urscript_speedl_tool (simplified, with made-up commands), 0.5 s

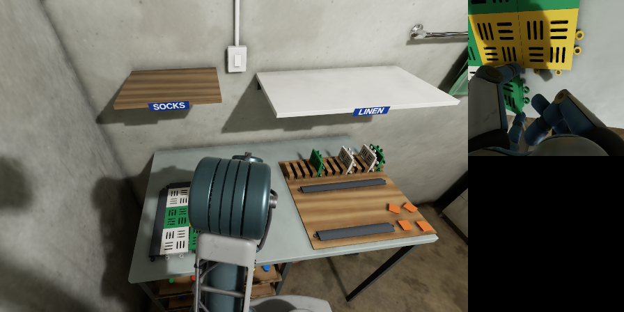R -16 680 379, -14 99 -4, 78 9 -62, 35, tips 0 -71 158, -24 0 96, 0 -17 125, -75 0 160. Base. Camera 1541, 0 67 74, 100 0 0

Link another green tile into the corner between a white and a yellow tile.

speedl(in_tool([0.005, 0.003, 0.031, 0.14, -0.13, -0.10]), a=5)
rq_move(223)
set_thumb([0.000, 0.000, 0.000])
set_index([0.000, 0.000, 0.000])
set_middle([0.000, 0.000, 0.000])
set_ring([0.000, 0.000, 0.000])
set_base([0.000, 0.000, 0.000])
